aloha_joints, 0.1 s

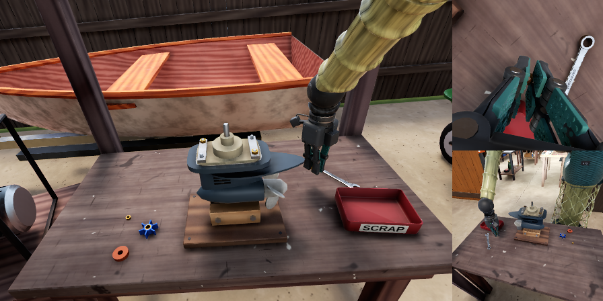R joints 108 32 22 74 -46 -45 -33, 858 -435 81, 0 0 -100, 71 -70 -1, 8. Torso joints 702. Base. Camera 236 -330 553, 80 20 -56, 20 -98 -7
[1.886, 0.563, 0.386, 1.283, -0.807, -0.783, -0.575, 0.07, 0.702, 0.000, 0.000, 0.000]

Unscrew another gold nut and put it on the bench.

[1.818, 0.551, 0.396, 1.244, -0.810, -0.742, -0.491, 0.00, 0.704, 0.000, 0.000, 0.000]
